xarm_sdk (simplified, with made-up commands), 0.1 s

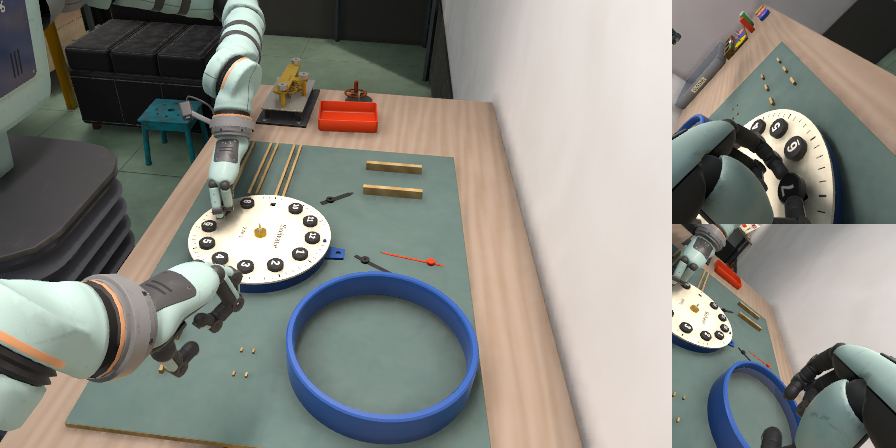R 490 -310 172, 15 27 -95, 45 84 31, 17, tips 14 18 90, 14 60 92, 5 37 62. L 383 42 40, -1 -1 -100, -15 99 -1, 10, tips 15 -23 91, 16 -53 92, 6 -37 53. Base. Camera 622 -597 520, -8 79 -60, 99 12 3
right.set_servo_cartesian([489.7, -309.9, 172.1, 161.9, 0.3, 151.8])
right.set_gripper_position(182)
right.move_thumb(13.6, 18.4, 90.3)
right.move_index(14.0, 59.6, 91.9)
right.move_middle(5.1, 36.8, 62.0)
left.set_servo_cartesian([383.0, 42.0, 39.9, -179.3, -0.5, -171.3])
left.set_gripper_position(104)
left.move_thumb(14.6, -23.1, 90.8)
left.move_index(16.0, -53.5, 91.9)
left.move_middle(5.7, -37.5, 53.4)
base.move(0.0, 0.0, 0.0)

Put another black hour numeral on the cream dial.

right.set_servo_cartesian([489.6, -309.7, 172.3, 162.0, 0.3, 151.8])
right.set_gripper_position(181)
right.move_thumb(13.1, 18.1, 90.3)
right.move_index(13.5, 60.2, 92.0)
left.set_servo_cartesian([383.5, 43.8, 39.5, -179.4, 0.7, -168.5])
left.set_gripper_position(0)
left.move_thumb(15.3, -32.3, 87.2)
left.move_index(17.0, -43.5, 87.1)
left.move_middle(5.7, -37.0, 54.0)
base.move(-0.1, -0.1, 0.0)
